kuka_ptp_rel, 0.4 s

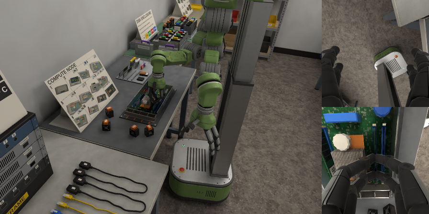R joints -54 4 34 67 132 131 19, 341 167 58, 1 1 -100, -98 21 -1, 0, tips 19 -4 146, 18 5 145, -18 5 145, -18 -4 145. L joints 85 -15 76 55 68 -157 127, 111 605 181, 1 0 -100, 81 -58 1, 126, tips 18 74 147, 18 -74 147, -18 -74 147, -18 74 147. Torso joints 757. Base. Camera 197 1362 863, 8 -81 -58, -99 -13 4

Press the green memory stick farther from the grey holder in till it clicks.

R: PTP_REL {A1 -0.04, A2 -0.51, A3 1.26, A4 0.30, A5 -1.12, A6 1.71, A7 -1.08}
R: SET_thumb({thumb_x 0.1, thumb_y 4.3, thumb_z -5.5})
R: SET_index({index_x 0.0, index_y -5.5, index_z -7.6})
R: SET_middle({middle_x 0.0, middle_y -5.4, middle_z -8.6})
R: SET_ring({ring_x 0.0, ring_y 6.1, ring_z -7.6})
L: PTP_REL {A1 0.08, A2 -0.17, A3 0.21, A4 0.01, A5 0.12, A6 -0.09, A7 0.02}
